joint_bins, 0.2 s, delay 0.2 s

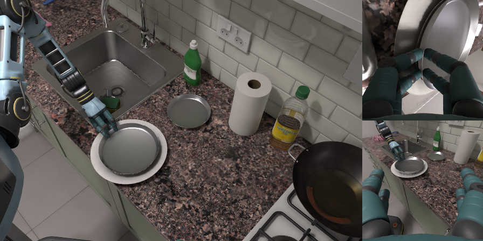R joints 46 34 -32 90 120 -78 28, 488 -45 257, -14 96 -23, 99 15 1, 112, tips 19 -66 131, 19 66 131, -19 66 131, -19 -66 131. L joints 15 129 -86 129 -140 -28 21, 252 409 44, 55 -38 -74, 61 -42 67, 0, tips 19 8 131, 19 -5 130, -19 -7 130, -19 7 131. Torso joints 773. Camera 569 -248 1023, -5 60 -80, 99 11 1

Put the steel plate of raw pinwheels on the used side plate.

128 128 128 128 128 128 128 255 128 128 128 128 128 128 128 128 128 128 128 128 125 139 128 131 126 119 132 22 128 131 128 128 124 128 128 124 128 128 132 128 128
